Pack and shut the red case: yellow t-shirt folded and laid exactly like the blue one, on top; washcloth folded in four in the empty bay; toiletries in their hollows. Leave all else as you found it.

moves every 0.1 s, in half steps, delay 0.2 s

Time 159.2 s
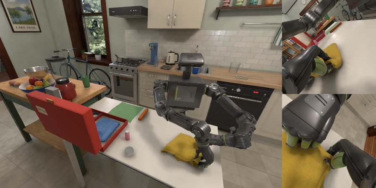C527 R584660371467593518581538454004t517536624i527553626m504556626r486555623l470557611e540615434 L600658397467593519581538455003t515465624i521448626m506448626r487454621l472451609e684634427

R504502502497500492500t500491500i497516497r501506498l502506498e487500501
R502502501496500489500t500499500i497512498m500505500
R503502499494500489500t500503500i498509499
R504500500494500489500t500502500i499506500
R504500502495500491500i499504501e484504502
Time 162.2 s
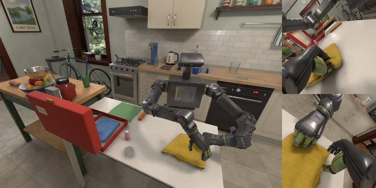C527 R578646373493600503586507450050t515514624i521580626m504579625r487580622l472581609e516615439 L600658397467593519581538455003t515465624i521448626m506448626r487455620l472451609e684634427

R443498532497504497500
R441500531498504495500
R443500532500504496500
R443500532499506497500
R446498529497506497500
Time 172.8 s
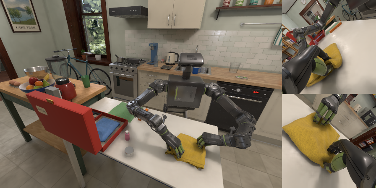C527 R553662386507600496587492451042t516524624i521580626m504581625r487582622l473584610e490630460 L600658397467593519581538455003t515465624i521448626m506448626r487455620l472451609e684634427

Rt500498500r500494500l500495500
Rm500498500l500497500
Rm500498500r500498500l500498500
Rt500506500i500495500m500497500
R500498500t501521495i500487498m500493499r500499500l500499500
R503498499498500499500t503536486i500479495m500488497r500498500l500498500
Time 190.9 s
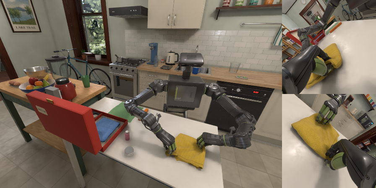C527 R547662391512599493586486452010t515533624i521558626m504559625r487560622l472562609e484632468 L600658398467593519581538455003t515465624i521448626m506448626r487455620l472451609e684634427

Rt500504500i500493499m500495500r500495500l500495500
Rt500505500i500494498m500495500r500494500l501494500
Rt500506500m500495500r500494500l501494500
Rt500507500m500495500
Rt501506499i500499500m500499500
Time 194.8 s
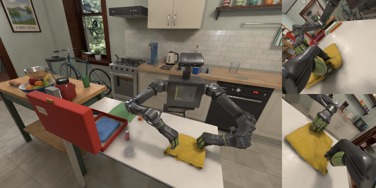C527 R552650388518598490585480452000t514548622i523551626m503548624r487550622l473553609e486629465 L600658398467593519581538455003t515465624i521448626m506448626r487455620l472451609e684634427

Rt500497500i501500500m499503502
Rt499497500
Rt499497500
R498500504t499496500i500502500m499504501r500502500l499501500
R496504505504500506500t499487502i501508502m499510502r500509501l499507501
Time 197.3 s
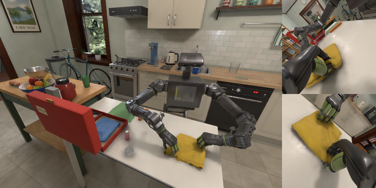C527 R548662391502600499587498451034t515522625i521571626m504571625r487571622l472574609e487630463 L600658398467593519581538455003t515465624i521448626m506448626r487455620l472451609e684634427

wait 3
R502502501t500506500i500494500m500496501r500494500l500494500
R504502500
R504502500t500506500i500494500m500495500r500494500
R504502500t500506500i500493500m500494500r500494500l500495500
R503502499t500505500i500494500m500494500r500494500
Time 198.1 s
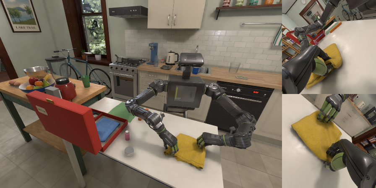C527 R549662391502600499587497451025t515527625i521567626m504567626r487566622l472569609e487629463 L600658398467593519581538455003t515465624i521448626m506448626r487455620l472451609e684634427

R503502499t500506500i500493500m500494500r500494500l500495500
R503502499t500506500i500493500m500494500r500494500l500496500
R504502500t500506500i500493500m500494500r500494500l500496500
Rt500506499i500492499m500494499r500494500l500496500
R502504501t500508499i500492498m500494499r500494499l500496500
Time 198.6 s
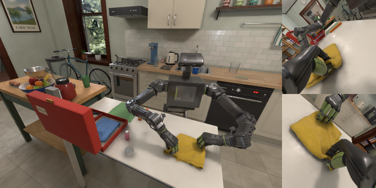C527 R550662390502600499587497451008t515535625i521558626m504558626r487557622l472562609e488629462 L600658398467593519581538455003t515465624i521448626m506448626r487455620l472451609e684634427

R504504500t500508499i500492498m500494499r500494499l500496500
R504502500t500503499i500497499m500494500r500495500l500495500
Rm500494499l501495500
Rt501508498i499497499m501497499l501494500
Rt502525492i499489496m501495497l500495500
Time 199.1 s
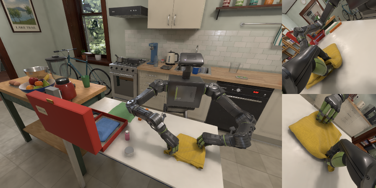C527 R551662390502600499587498451003t514534626i522553626m503552626r487548622l472555609e488629461 L600658398467593519581538455003t515465624i521448626m506448626r487455620l472451609e684634427

Rt505541481i498480491m501491494
Rt507550470i497473486m501487492l500498500
hold
hold
Rm502485492
R502500501
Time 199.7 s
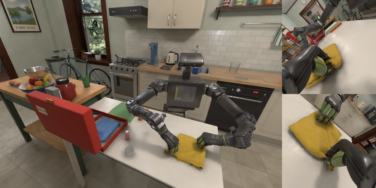C527 R551662390502600499587498451001t514537625i521553626m503553626r487548622l472549609e488629461 L600658398467593519581538455003t515465624i521448626m506448626r487455620l472451609e684634427

R502492501i497472486
R502486501t508548471
R504482502
R504480502t508549471
R502480501
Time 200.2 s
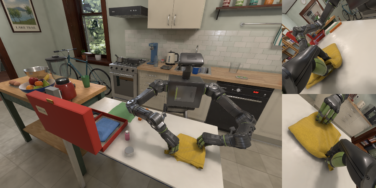C527 R551661389502600499587498451000t514538625i521553626m501553626r487548622l472549609e488628461 L600658397467593519581538455003t515465624i521448626m506448626r487455620l472451609e684634427

R502480501498500499500i497471485m504485492
R503482499496500494500
R504484500495500491500m503484492
R504486500495500491500
R504484500495500491500
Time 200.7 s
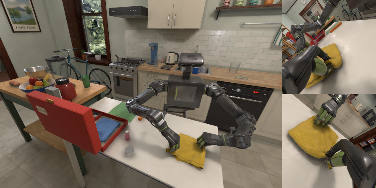C527 R552656389505600497587495451000t515538625i521553627m506554626r487548622l472549609e488627460 L600658398467593519581538455003t515465624i521448626m506448626r487455620l472451609e684634427

R504484500495500491500
R504486500495500491500
R504486500495500491500
R504488500494500493500
R502492501497500497500
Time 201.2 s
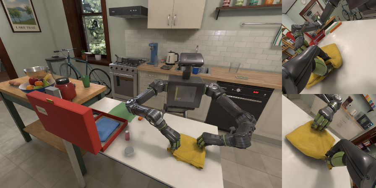C527 R553653388513599493586486452000t515539625i521553627m502553627r487548622l472549609e487628462 L600658398467593519581538455003t515465624i521448626m506448626r487455620l472451609e684634427

hold
hold
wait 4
R507494499499500497500
R512490497498500495500
R513488495496500494500
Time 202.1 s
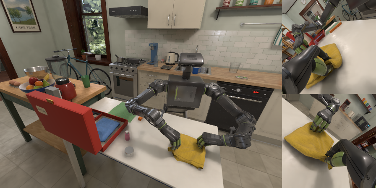C527 R554651388515598491586482452000t515539625i521554627m502554627r487548622l472549609e487629463 L600658398467593519581538455003t515465624i521448626m506448626r487455620l472451609e684634427

R513488495496500494500
R512488497498500495500
R512490497497500497500
R513492495495500496500
R513496495496500494500
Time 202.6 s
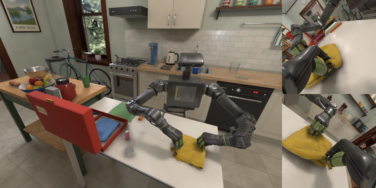C527 R557649386520597489585477452000t515539625i521554627m502554627r487548622l472549609e488630461 L600658398467593519581538455003t515465624i521448626m506448626r487455620l472451609e684634427

R513500495497500492500
R512500497496500494500
R512500497496500494500
R513498495496500494500
R513500495496500494500
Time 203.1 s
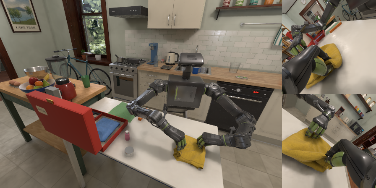C527 R561649384525596486583471453000t515539625i521554627m502554627r487548622l472549609e490631461 L600658397467593519581538455003t515465624i521448626m506448626r487455620l472451609e684634427

R511500494496500494500
R509504495496500494500
R508504497496500494500
R507506499496500494500
R507508499498500495500
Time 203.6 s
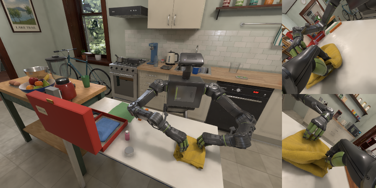C527 R564650382531594483582465454000t515539625i521554627m502554627r487548622l472549609e491634461 L600658397467593519581538455003t515465624i521448626m506448626r487455620l472451609e684634427

R508508497498500495500
R507508499496500494500
R504510502
R496512505497500497500
R493514506497500497500
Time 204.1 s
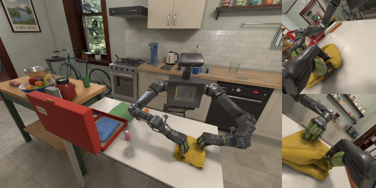C527 R566652381536591480580459455000t515539625i521554627m502554627r487548622l472549609e492637461 L600658397467593519581538455003t515465624i521448626m506448626r487455620l472451609e684634427

R493514506498500495500
R491510505498500495500
R490508507497500497500
R490504509497500497500e490502513
R490502509497500497500
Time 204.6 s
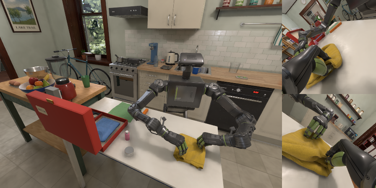C527 R564656382539589479578455456000t515539625i521554627m502554627r487548622l472549609e491641464 L600658397467593519581538455003t515465624i521448626m506448626r487455620l472451609e684634427

R494500504
hold
hold
hold
hold
Ri497471485
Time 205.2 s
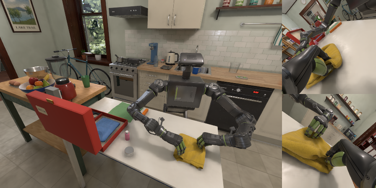C527 R563657383541588477577453457000t515539625i521554627m502554627r487548622l472549609e490642467 L600658398467593519581538455003t515465624i521448626m506448626r487455620l472451609e684634427

R499496502t505534482i498482491m503492494r500506501l498506501
Rt502504496i499503498m502508499r499514501l497517502
R501496503t500482499i499518499m501521500r499523501l499522501
R501496503t499477500i498520499m501517499r500521499l502520499
R499494502t499477501i498517499m501513499r501513498
Rt500491500i499506500m500504499r501506499l502506499
R502494501t500499500m500501500
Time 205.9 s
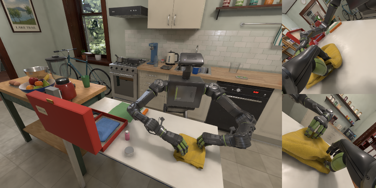C527 R563656383541588477577453457034t515523624i522572626m504573626r486572622l471573610e490641467 L600658398467593519581538455003t515465624i521448626m506448626r487455620l472451609e684634427

R504492502503500503500
R504488502505500509500m500499500l500501500
R504486500504502511500i500499500
R504484500505500509500
R504484500507500510500
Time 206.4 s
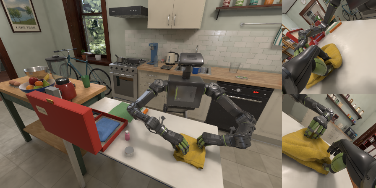C527 R563655383538590479579456456041t515519624i521575626m504575626r487575622l473576609e490639465 L600658398467593519581538455003t515465624i521448626m506448626r487455620l472451609e684634427

R504484500506500511500
R504486500504500511500
R504486500506500511500
R507484499509500515500
R511482496512500518500
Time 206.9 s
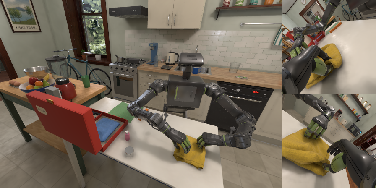C527 R564651383528594484582467454040t515519624i521574626m504574625r487575622l472577609e491634461 L600658397467593519581538455003t515465624i521448626m506448626r487455620l472451609e684634427

R512482497511500520500
R511482496512500523500
R512482497512500523500
R511482496511500520500
R507488499506500511500
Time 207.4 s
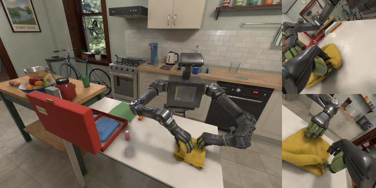C527 R565647382510599494586488451040t515519624i521574626m504574625r487575622l472577609e496625453 L600658397467593519581538455003t515465624i521448626m506448626r487455620l472451609e684634427

hold
hold
R499498502500500500500
hold
hold
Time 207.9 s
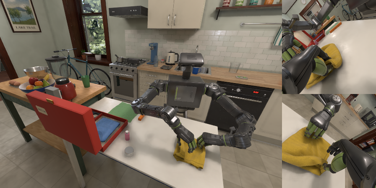C527 R566645381503600498587496451040t515519624i521574626m504574625r487575622l472577609e500621449 L600658398467593519581538455003t515465624i521448626m506448626r487455620l472451609e684634427

hold
R504510500505500509500t500501500i500498500r500498500l500498500
R511520496510500517500t500506499i500496499m500498499
R514522493512500523500t500501500i500499500m500499500
R514522493512500523500t500506499i500497499m500498499
R511522494512500523500t500499500i500501500m500499500
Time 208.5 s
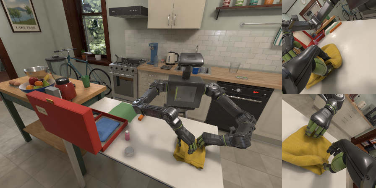C527 R567648381497600502587504451037t515521624i521572625m504574625r487574622l472576609e503619446 L600658398467593519581538455003t515465624i521448626m506448626r487455620l472451609e684634427

R509520495511500520500
R505518498506500511500
R502514501
R499512502
R499510502
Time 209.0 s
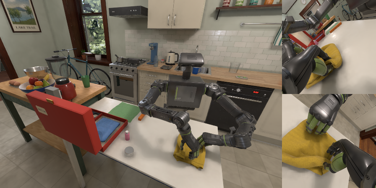C527 R569654379479597512585524452035t515522624i521572625m504572625r487573622l472575609e513616441 L600658397467593519581538455003t515465624i521448626m506448626r487455620l472451609e684634427

R499510502500500500500
R499510502
R499512502
R499510502
R499506502
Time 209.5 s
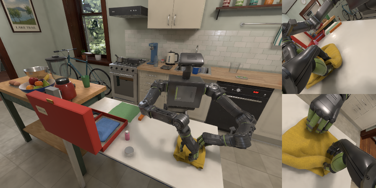C527 R569657379479597512585524452036t515522624i521572625m504572625r487573622l472575609e513618441 L600658397467593519581538455003t515465624i521448626m506448626r487455620l472451609e684634427

hold
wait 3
Rr500498500
R499498502501500503500t500504500i500496500m500496500r500494500l500496500
R497498503
R496498505502500505500i500496500m500496500r500494500l500495500
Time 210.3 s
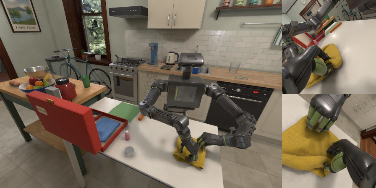C527 R569659379479597512585524452036t515521624i521572625m504572625r487573622l472575609e513619441 L600658397467593519581538455003t515465624i521448626m506448626r487455620l472451609e684634427

R496498505505500509500t500503500i500496500m500496500r500494500l500495500
R496498505507500510500t500503500i500496500m500496500r500494500l500495500
R496500505506500511500i500496500m500496500r500494500l500494500
R496500505505500513500t500503500i500496500m500496500r500494500l500494500
R497500503509500515500t500503500i500496500m500496500r500494500l500494500
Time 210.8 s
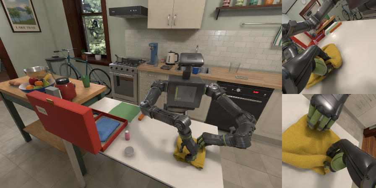C527 R568659380473595516583531453024t515526624i521566625m504566625r487563622l472568609e515617440 L600658397467593519581538455003t515465624i521448626m506448626r487455620l472451609e684634427

R497500503509500515500t500504500i500496500m500496500r500494500l500494500e527480488
R498500504509500515500t500504500i500495500m500496500r500494500l500494500
R496500505t500504500i500495500m500496500r500494500l501494500
R496502505503500503500t500504500i500495500m500496500r500494499l501494500
R494500504t500504500i500495500m500495500r500495499l500494500
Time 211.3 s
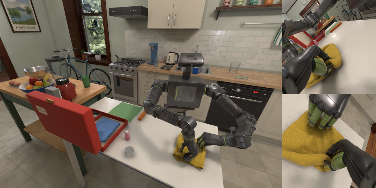C527 R567659381461589522578545456013t515531624i521560625m504560625r487554622l472558610e521613437 L600658397467593519581538455003t515465624i521448626m506448626r487455620l472451609e684634427

Rt500504500i500495500m500495500l500495500
R498498504t500505500i500494500m500495500
Rt500506500i500494499m500495500
Rt500507500i500493498m500495500
Rt500506499i500496499
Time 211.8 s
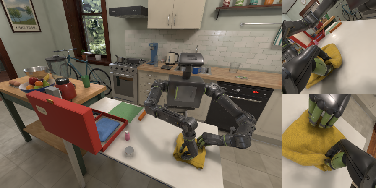C527 R566659381459588524577547457003t515535625i521553626m504553625r487547621l472550610e521613437 L600658397467593519581538455003t515465624i521448626m506448626r487455620l472451609e684634427

Rt502522492i499487495m500494497
Rt504538482i498478490m501489494
Rt507549471i496471485m501486492
hold
R497498501498500499500
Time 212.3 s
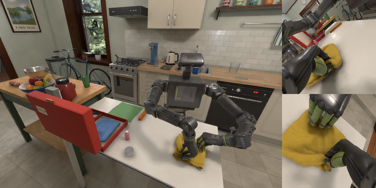C527 R566659381459588524577547457000t515536626i521552626m504550626r487547621l472549610e521613437 L600658397467593519581538455003t515465624i521448626m506448626r487455620l472451609e684634427

R497492503494500493500
R496488505490500487500m499485491
R494486504490500483500
R494486504492500483500
R496486505492500483500t506549471
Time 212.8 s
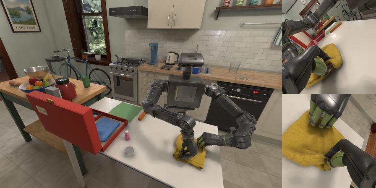C527 R566658381463591520579542455000t516536626i522551626m506551627r487547621l472549610e518614439 L600658397467593519581538455003t515465624i521448626m506448626r487455620l472451609e684634427

R495486507490498483500
R492486508488500482500m501484491
R490486507487500479500
R488488508488500477500
R488488508488500477500
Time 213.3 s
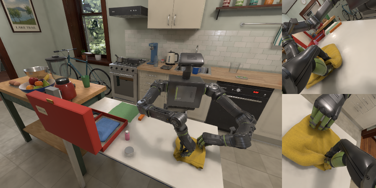C527 R565655382479597512585524452000t516537625i522552626m504551626r487547621l472549610e508617443 L600658397467593519581538455003t515465624i521448626m506448626r487455620l472451609e684634427

R490488509489500480500
R490488507490500483500
R494492504494500489500
hold
hold
